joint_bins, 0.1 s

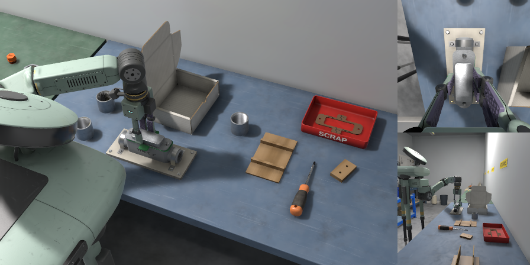R joints -74 111 69 126 61 93 -147, 570 26 91, 0 0 -100, 100 1 0, 37. Torso joints 590. Base. Camera -342 -640 1249, 61 32 -72, 43 -90 -5

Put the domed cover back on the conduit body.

128 128 129 128 129 128 128 0 128 128 128 128
